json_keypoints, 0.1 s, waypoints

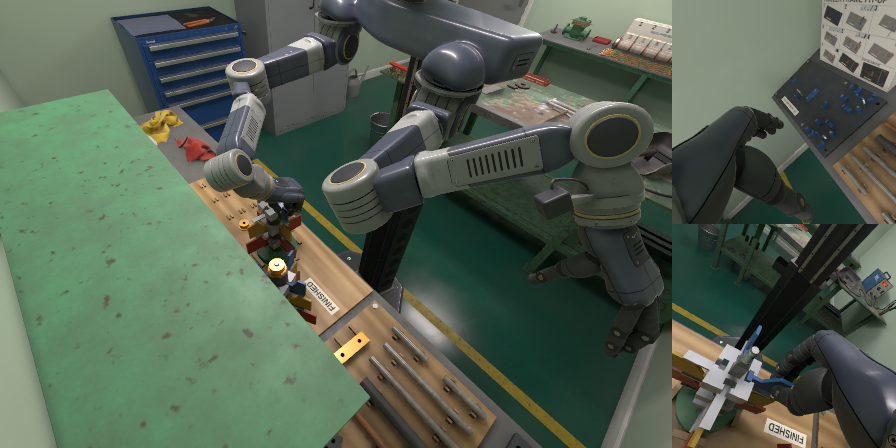R 384 92 227, -5 -6 -100, -98 -16 6, 0, tips 15 38 124, 24 52 125, 6 54 125, -10 43 56, -22 42 51. L 179 620 423, 0 0 -100, 2 -100 0, 96, tips 15 12 123, 21 -106 124, 4 -106 125, -13 -107 122, -28 -104 102. Base. Camera 584 617 791, -38 -56 -74, -87 50 7
{"right": {"points": [390.6, 99.2, 346.7, 394.1, 93.7, 226.5, 374.3, 90.4, 227.7], "thumb": [14.9, 37.7, 124.1], "index": [23.8, 51.8, 125.5], "middle": [5.8, 53.8, 124.8], "ring": [-10.3, 43.2, 56.0], "little": [-22.0, 41.7, 51.0]}, "left": {"points": [179.5, 620.6, 542.8, 180.2, 562.4, 422.9, 177.9, 678.4, 422.7], "thumb": [15.1, 12.0, 123.1], "index": [21.1, -105.7, 124.2], "middle": [4.0, -106.2, 125.3], "ring": [-12.5, -106.9, 121.5], "little": [-28.1, -104.4, 102.2]}, "base": [0.0, 0.0, 0.000]}

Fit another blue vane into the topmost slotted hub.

{"right": {"points": [390.3, 99.2, 341.6, 394.2, 94.2, 221.3, 374.5, 90.9, 222.5], "thumb": [17.0, 51.5, 119.3], "index": [21.4, 42.4, 122.0], "middle": [5.5, 47.9, 121.9], "ring": [-10.7, 42.7, 55.7], "little": [-21.6, 41.7, 50.9]}, "left": {"points": [179.5, 620.1, 543.0, 180.0, 561.8, 423.2, 178.1, 677.8, 422.9]}, "base": [0.4, -0.6, 0.000]}
